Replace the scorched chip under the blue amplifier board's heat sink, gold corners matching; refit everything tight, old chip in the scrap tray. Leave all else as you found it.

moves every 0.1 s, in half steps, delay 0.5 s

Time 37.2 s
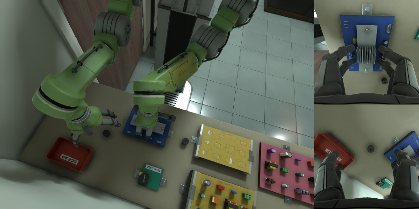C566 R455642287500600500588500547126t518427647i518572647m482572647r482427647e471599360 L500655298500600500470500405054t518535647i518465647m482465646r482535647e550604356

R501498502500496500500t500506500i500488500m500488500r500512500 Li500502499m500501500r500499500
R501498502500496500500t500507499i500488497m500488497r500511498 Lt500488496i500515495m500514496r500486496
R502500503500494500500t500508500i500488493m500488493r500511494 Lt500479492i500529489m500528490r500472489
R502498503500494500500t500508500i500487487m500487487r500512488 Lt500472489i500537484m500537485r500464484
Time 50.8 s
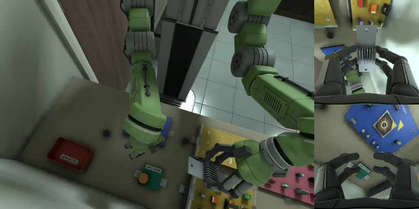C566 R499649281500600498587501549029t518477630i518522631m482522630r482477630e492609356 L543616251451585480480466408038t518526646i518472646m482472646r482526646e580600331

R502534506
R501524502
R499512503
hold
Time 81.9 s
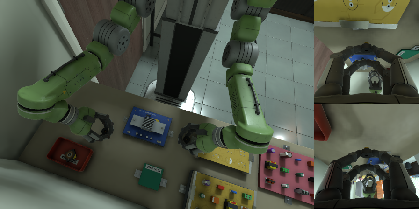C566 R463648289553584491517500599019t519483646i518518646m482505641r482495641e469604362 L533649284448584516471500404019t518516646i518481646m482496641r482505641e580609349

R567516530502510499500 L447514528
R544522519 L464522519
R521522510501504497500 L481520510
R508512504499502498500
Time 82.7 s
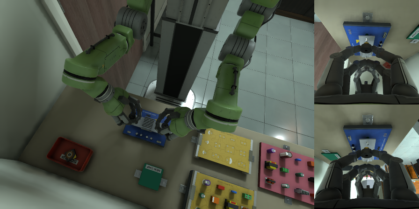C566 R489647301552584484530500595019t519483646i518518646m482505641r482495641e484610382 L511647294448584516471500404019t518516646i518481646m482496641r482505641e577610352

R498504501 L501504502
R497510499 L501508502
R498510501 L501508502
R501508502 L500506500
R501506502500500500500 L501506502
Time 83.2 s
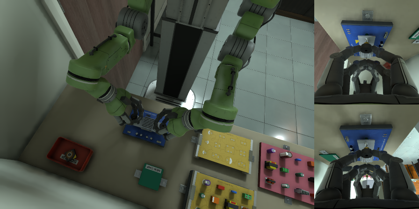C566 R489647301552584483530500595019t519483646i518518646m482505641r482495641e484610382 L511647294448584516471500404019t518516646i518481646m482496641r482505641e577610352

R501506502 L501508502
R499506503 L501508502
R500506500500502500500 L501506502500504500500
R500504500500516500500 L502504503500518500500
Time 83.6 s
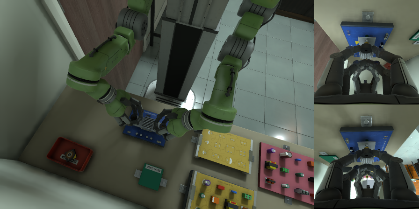C566 R489649301552584484530500595019t519483646i518518646m482505641r482495641e484611382 L511649294448584516471500404019t518516646i518481646m482496641r482505641e577611352

R500504500500532500500 L502504503500530500500
R498504501500538500500 L502504503500538500500
R498504501500536500500 L502504503500538500500
R500504500500524500500 L502502503500524500500i501546470m500530479
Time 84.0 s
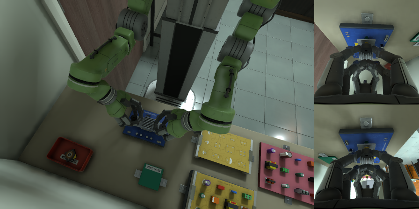C566 R489651301552584483530500595019t519483646i518519646m482505641r482495641e484612382 L511650294448584517469500405019t518517646i518481646m482496641r482505641e577611352

Li501546470
Li501546470
Li501546470r500470479
L501500502i501546470
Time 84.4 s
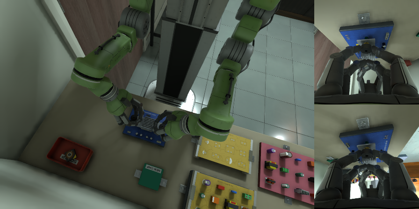C566 R488651300547584471552500585019t518483646i518519646m482505641r482495641e486614389 L511651295453584529447500415019t518516646i518481646m482496641r482505641e573609345

Li501546470
Li501546470
Li501546470
Li501546470
Li501546470
Rm500472480r500528481
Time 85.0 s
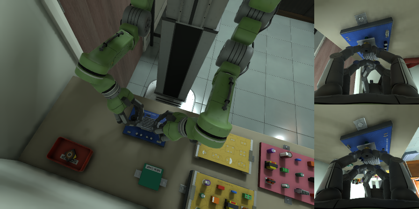C566 R488651300545584469556500583019t518483646i518519646m482505641r482495640e487614390 L511650295455584530444500417019t518517646i518481646m482495641r482505641e573608345

Rm500473480r500527481 Lm500529479r500471479
Rt500531483i500455470m500474481r500525481 Lt500468483i500544472m500527480r500473480
Rt500516494i500475490m500488493r500512493 Lt500484493i500524490m500512492r500488492
R504504502500496500500t500499500i500499500m500503500r500497500 L504502502500498500500t500501500i500501500m500497500r500503500
R504504502500494500500i500501500m500505500r500495500 L504504502500496500500i500499500m500495500r500505500
R504504502500494500500t500499499i500501500m500505500r500495500 L501504502500494500500t500501500i500498500m500495501r500505501
R504502502500488500500t500499500i500501500m500504501r500496501 L501502502500486500500t500501500i500498500m500496501r500505501
R505500504500476500500t500497500i500502500m500504501r500496501 L503500501500476500500t500502500i500497500m500496501
R504498502500468500500t500497500i500503500m500502500r500498500 L500498500500468500500t500503499i500497500m500498500
R502496503500466500500 L500498500500464500500i500499500
R507496496500474500500i500501500m500503501r500497501 L495498511500474500500t500501500m500496501r500504501
R514496481m500507504r500493504 L487498523m500492503r500507503
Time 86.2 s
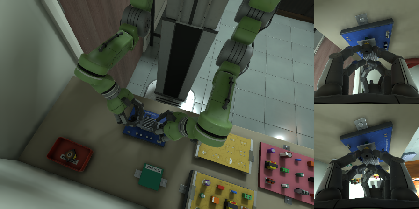C566 R488651300546584471553500585024t518481646i518521647m482510641r482490641e486614388 L511651295454584529447500415025t518519646i518479646m482491641r482510641e574609346

R523498492t500500501i500499500m500509505r500491505 L479498512m500491504r500508504
R526498521 L475498483m500494503
R498500537 L504498466
R452500539m500503501r500497501 L551498464m500498500r500502500
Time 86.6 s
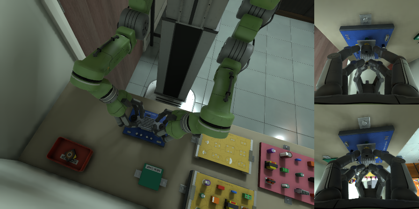C566 R489651301551584482533500595030t518478646i518524647m482512641r482488641e484612382 L511651294449584517468500405030t518523645i518477646m482488642r482512642e577611353

R434500512m500501501r500499501 L569500493m500499500r500501500
R446502476t501508498m500501500 L556500530i500509498
R491498453 L509500549500500500500i500503500m500499501r500501501
R545498459r500499500 L455498544
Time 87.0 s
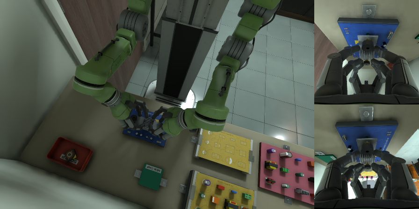C566 R492650303552584484530500595031t518476647i518523647m482521646r482479646e485612384 L508651293448584517470500405033t518523646i518474647m482480646r482520646e575611350

R568500494t500499500m500501500 L433498511
R567498533t500499500i500489499 L438502471
R515500555i500490498 L488500448t499491499
R456498550i500497499 L545498456t500498500
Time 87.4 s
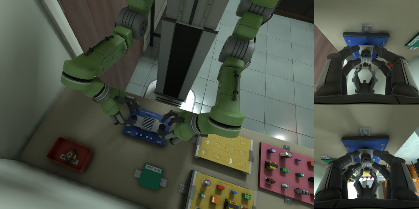C566 R482650300552584484530500595029t519477647i518523647m482522647r482478647e481611379 L518651295448584516470500405030t518523646i518477646m482479646r482521646e579611356

R432500513t500503499 L571498492
R441500469t500512498i500501500 L561498534i500514497
R489498447500500500500 L512500554t500501500i500506498r500501500
R544498454t500502500 L455500549i500501499
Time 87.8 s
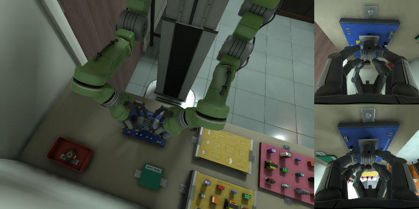C566 R494651302552584484530500595031t519477646i518524647m482522646r482477647e485612385 L507651293448584517470501405031t518523646i518477647m482478647r482522647e575611349

R568500491t500499500 L434500512i500499500
R562498533t500499500i500489499 L439502473t499493499
R511500557i500490499 L488500448t499491499
R455498551i500497500 L544496454t500498500
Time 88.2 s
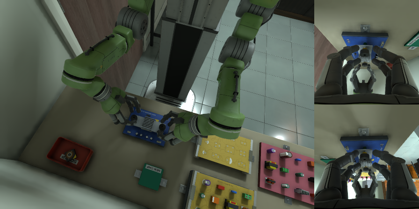C566 R483650299552584484530500596029t518478646i518523646m482523646r482477647e482611379 L517651296448584516470500404028t518522646i518478646m482478647r482522647e579611356

R432500513 L570498490i500505499
R444502470t501512498i500501500 L561500534i500515498
R489498447 L513500556i500507499
R544498454t500501500 L458500549i500502500
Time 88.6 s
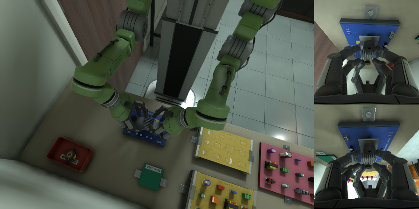C566 R494651302552584484530500595031t518477646i518524646m482523646r482477647e485612385 L507651293448584517470500405031t518524647i518477646m482478647r482523647e575611349

R568498491 L436498511i500499500
R564496532i500489499 L438502471
R513500556i500491499 L488500448t499490498
R456498550i500497500 L544498454t500498499
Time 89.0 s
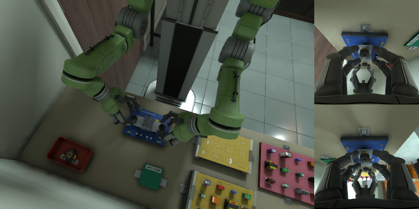C566 R483651301553584484530500596029t518477647i518522647m482523646r482477647e482611379 L518651295448584516470500404029t518522647i518477647m482478647r482523647e579611356

R432500513 L570500490i500505499
R442502471t501512497i500501500 L561500534t500501500i500514497
R488500448 L513500556i500507499
R543498453t500501500 L456500550i500502500
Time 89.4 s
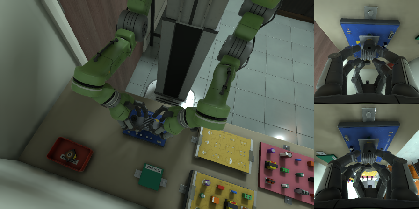C566 R494651302552584484530500595030t518478647i518524647m482523646r482477647e485612385 L507651293448584517470500405031t519523647i518477647m482478647r482523647e575611349

R568498491 L434498512
R562496533i500489499 L438500471i500499500
R520500542i500491499 L479500464t499490499
R477498513i500497500 L522498493t500498500
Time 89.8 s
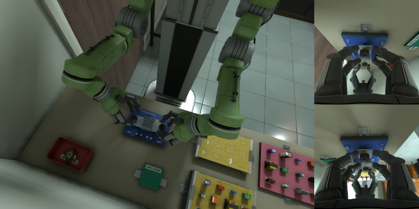C566 R483651299552584484530500596029t518478646i518523647m482523646r482477647e482611379 L517651296448584516470500404029t518522646i518478646m482478647r482523647e579611356

R467498493 L534500511
R482500495 L522500507
Lt500501500
hold
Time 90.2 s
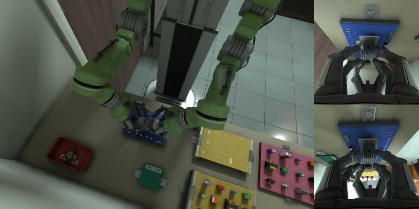C566 R493651302552584484530500595030t518477647i518523647m482523646r482477647e485612385 L507651293448584517470501405031t518523646i518476647m482478647r482523647e575611350

hold
hold
hold
hold
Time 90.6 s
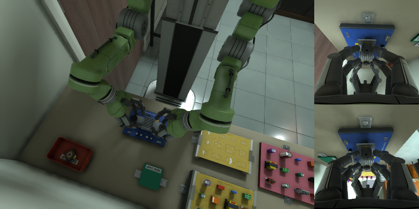C566 R489651301552584484530500595029t518477647i518522647m482523646r482477647e484611382 L511651294448584516470500405029t518522647i518477647m482478647r482523647e577611353

R501500502
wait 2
R502498499 L499500506
R507498481 L495498522
R513500470 L489498534
R524498503 L477500501
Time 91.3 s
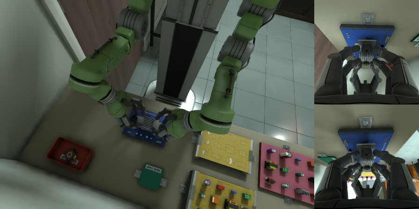C566 R489651301552584484530500595029t518477647i518522647m482523646r482477647e484611382 L511651294448584517470500405030t518523647i518477646m482478647r482523647e577611352

R525498546i500495499 L475500459t500494499
R487500557 L515498447
R442500538i500499500 L561498465t500499500
R433502496 L570500509i500511498
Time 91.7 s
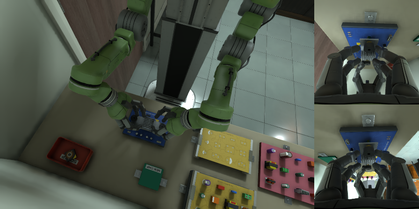C566 R491651298552584484530500596033t518477647i518527648m482523646r482477647e483611379 L510651298448584516470500405035t518528648i518477646m482478647r482523647e577611355

R455502458t501512497 L545498550i500513498
R511498447t501504499 L488498558i500504499
R558498464t500501500 L442498538i500501500
R569496507t500499500i500498499 L435500495i500499500
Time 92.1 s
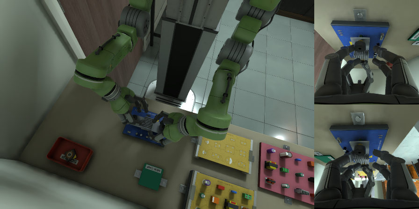C566 R488650305552584483530501596039t517467649i518522647m482523646r482477647e485611386 L513651290448584517470501405039t518522647i518467648m482478647r482523647e576611349

R547498546i500488498 L455504460
R490500557t500499500i500495499 L512498449t499495499i500499500
R442498538i500499500 L559496466t500499499
R431502497t501508499 L570498509i500510498
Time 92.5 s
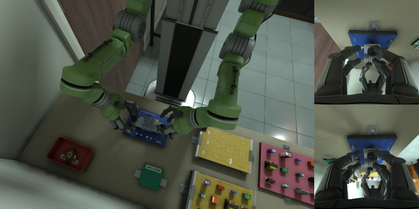C566 R488651298552584485529499596038t519479646i518533648m482523646r482477647e482611378 L512650297448584515471499404037t520532648i518479646m482478647r482523647e578611356

R457502456t501512498 L546500549t500501500i500513498
R513498446t500503499 L491500559i500504499
R558498464 L442500538i500501500
R568498508t500499500 L433498493i500499500
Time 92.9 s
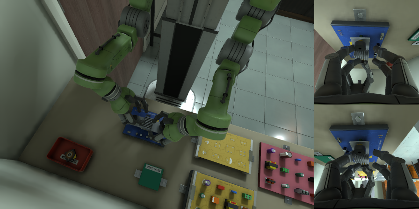C566 R488650305552584483530501596039t518467648i518522647m482523646r482477647e485611386 L512651290448584517470501405039t518522647i518467648m482478647r482523647e576611349

R545498547i500488498 L455502460t499489498
R490500557 L512498449
R442498538i500499500 L559498466t500499500
R433502496 L570500509i500510498
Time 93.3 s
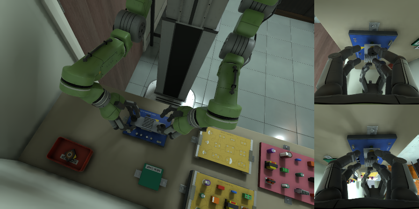C566 R488651298552584485529499596039t518478646i518533648m482523646r482477647e482611378 L512650298448584515471499404038t520532648i518479646m482478647r482523647e578611356

R457502456t501512498 L546500549i500513498
R511498445t500503499 L490500557i500504499
R558498464 L443498537i500501500
R569498510t500499500 L436498494i500499500
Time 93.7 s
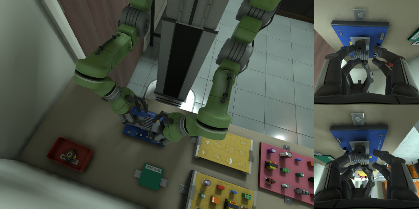C566 R488650306552584483530501596038t518468648i518522646m482523646r482477647e485611386 L512651290448584517470501405039t518522646i518467648m482478647r482523647e576611349

R547498546i500487498 L453502461t498489498
R490498557i500494499 L509498448
R442498538i500498500 L559498466t500499500
R431502497 L572500508i500510498
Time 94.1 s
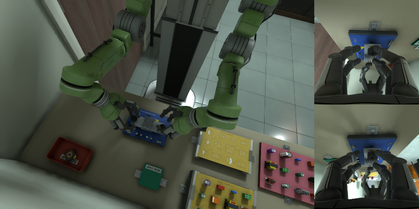C566 R490651298552584484529499596037t519478646i518531648m482523646r482477647e482611378 L510651298448584516470500404037t519531648i518478646m482478647r482523647e578611356

R451502458t501514497i500501500 L548498547i500513497
R508498447t500505499 L491500559i500504499
R557498467t500501500 L442500538i500501500
R575498505t500498501 L433498493i500499501
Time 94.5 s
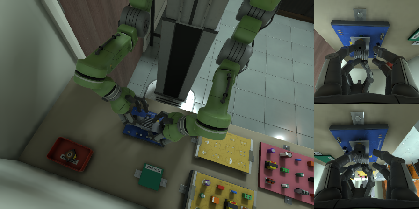C566 R486651305552584483529501596035t518471648i518522647m482523646r482477647e485611386 L514651290448584517471501404035t518522646i518471648m482478647r482523647e576611349

R565498536i500493501 L440502467t497495500
R510502529t500499500 L492502477t498495499
R469498501i500498500 L529498505t499499500
R468498492 L530500513i500503499
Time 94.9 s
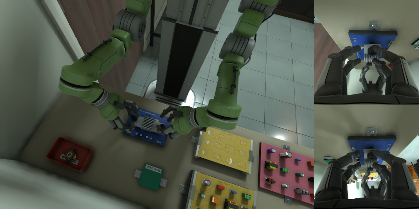C566 R486651299551585485529499596034t519479646i518529646m482523646r482477647e482610378 L514651297450585514471499404033t522527647i518478646m482478647r482523647e578611356

L516498506
hold
hold
hold
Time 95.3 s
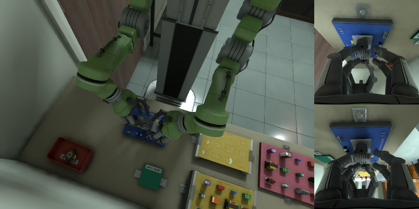C566 R490651301552584484530500595030t518477647i518523647m482523646r482477647e485611383 L510651294448584516470500405030t518522647i518476647m482478647r482523647e576611351

hold
hold
hold
Rt500505500i500494500m500495500r500506500 Lt500494500i500506500m500505500r500494500
